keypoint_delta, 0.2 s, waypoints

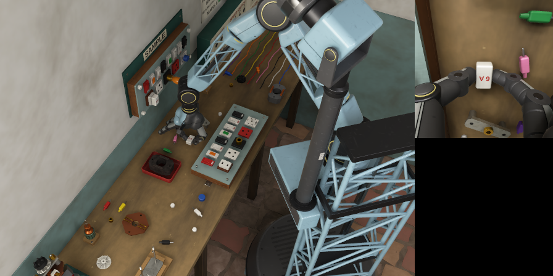R -59 1517 1253, 0 100 0, -90 1 45, 18, tips 0 -22 175, 30 121 160, 0 20 177, -30 119 162. Camera 2347, 1 77 64, 100 -1 0

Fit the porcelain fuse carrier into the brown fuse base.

R500500500486500507514500493t500522491i500492506m500467484r500493505
